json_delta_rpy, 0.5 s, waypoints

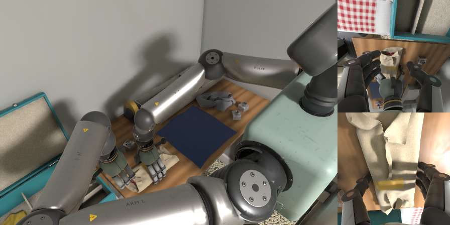R 472 166 18, -1 -1 -100, -100 1 1, 105, tips 0 -62 146, 23 61 147, 0 61 147, -23 61 147. L 463 306 150, 13 -14 -98, 99 4 13, 59, tips 0 39 145, 23 -38 147, 0 -38 147, -23 -37 147. Base. Camera -5 495 886, 53 -50 -69, -70 -71 -3

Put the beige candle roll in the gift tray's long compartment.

{"right": {"position": {"x": -0.1, "y": 0.1, "z": 0.1}, "grip": 0.79, "thumb": {"thumb_x": 0.0, "thumb_y": 0.9, "thumb_z": -0.5}, "index": {"index_x": 0.0, "index_y": -2.5, "index_z": -0.6}, "middle": {"middle_x": 0.0, "middle_y": -2.5, "middle_z": -0.6}, "ring": {"ring_x": 0.0, "ring_y": -2.5, "ring_z": -0.6}}, "left": {"position": {"x": 0.0, "y": 0.1, "z": -0.1}, "thumb": {"thumb_x": 0.0, "thumb_y": 0.4, "thumb_z": 0.0}, "middle": {"middle_x": 0.0, "middle_y": 0.2, "middle_z": 0.2}, "ring": {"ring_x": 0.0, "ring_y": -0.1, "ring_z": 0.0}}, "base": {"forward": 0.1, "left": 0.0, "turn_left": 0.0}}
